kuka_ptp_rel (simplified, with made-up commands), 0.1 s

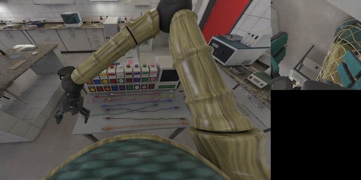R joints 120 -3 70 114 -46 -39 81, 367 324 289, -33 30 -89, 10 -93 -35, 112. Torso joints 729. Camera 129 -6 777, 67 -5 -74, -7 -100 0

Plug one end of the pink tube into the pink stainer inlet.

PTP_REL {A1 0.22, A2 -0.09, A3 -0.35, A4 -0.04, A5 -3.75, A6 -1.90, A7 1.88}
